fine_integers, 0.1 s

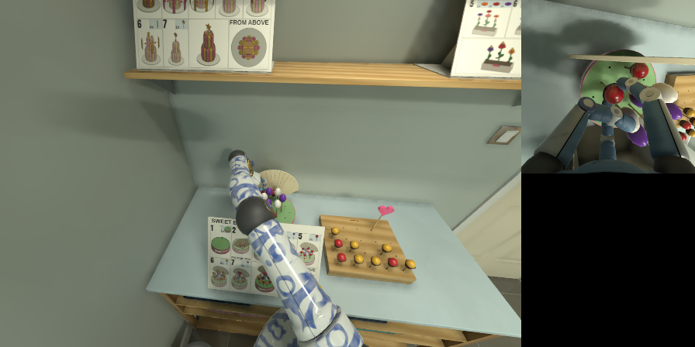R 670 251 969, 24 -29 -93, -46 -88 16, 36, tips 0 28 103, 23 11 151, -22 11 151. Base. Camera 24 162 1628, 76 10 -64, 12 -99 0
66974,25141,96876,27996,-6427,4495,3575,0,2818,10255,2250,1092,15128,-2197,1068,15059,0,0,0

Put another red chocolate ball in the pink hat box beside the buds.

66900,25138,96250,27917,-6406,4683,2106,0,2862,10287,1694,985,14996,-1618,965,15006,-2,-3,0
